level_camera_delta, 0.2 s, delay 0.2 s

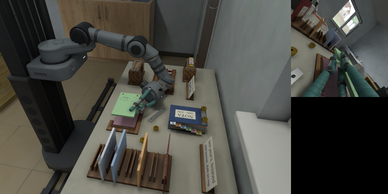R -50 579 628, -58 1 -82, 0 -100 -1, 14. Base. Camera 655, 1 62 78, 100 -2 0

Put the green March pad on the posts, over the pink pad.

R501533500508501488486 B500500500
